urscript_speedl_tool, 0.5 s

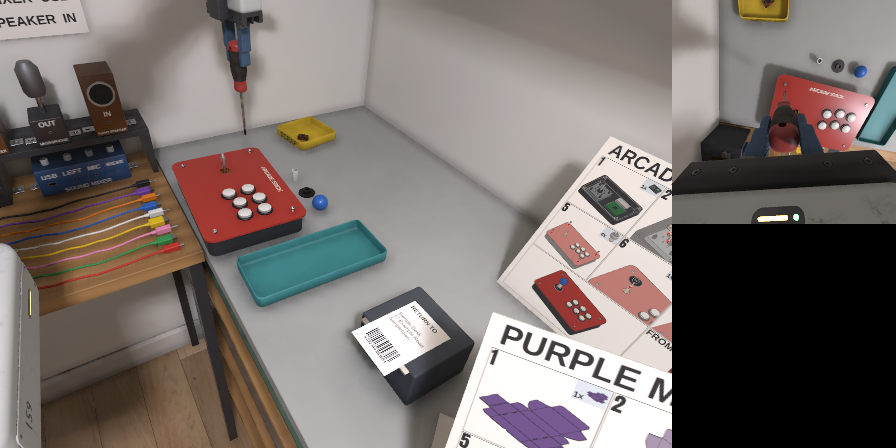R -180 286 862, 0 100 1, 74 0 -67, 31. Base. Camera 554, 4 63 77, 100 -6 0

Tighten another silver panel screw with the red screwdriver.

speedl(in_tool([0.009, 0.002, 0.002, 0.00, 0.00, -0.27]), a=5)
rq_move(205)
set_base([0.000, 0.000, 0.000])
